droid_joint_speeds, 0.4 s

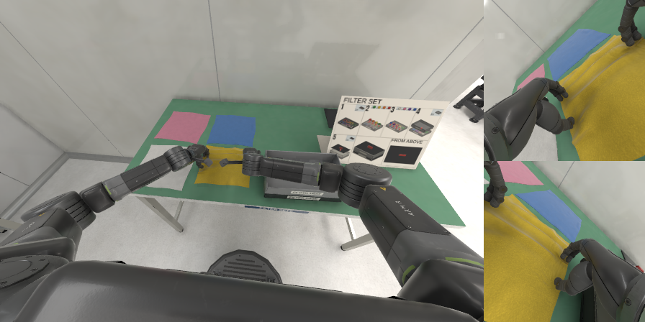R joints 62 12 -94 83 17 -67 85, 523 31 19, 15 0 -99, 99 8 15, 44, tips 15 20 124, 24 79 126, 6 79 125, -10 40 66, -21 39 59. L joints 35 47 -56 99 20 -51 51, 519 240 19, 15 -1 -99, -99 8 -15, 45, tips 15 -19 124, 24 -79 125, 6 -79 126, -10 -40 66, -21 -39 60. Torso joints 365. Base. Head 6 52. Camera 69 9 630, 61 6 -79, 10 -99 0

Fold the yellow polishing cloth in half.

[0.03, -0.03, 0.05, -0.09, 0.25, 0.01, -0.16, 0.38, 0.002, -0.012, 0.001, 0.000, 0.000, 0.000, 0.000, 0.000, 0.000, 0.000, 0.000, 0.000, 0.000, 0.000, 0.000, 0.14, -0.03, -0.08, -0.09, 0.26, -0.10, -0.13, 0.40, 0.002, 0.009, -0.002, 0.000, 0.000, 0.000, 0.000, 0.000, 0.000, 0.000, 0.000, 0.000, 0.000, 0.000, 0.000, 0.000, 0.000, 0.000, 0.000, 0.00, 0.00]
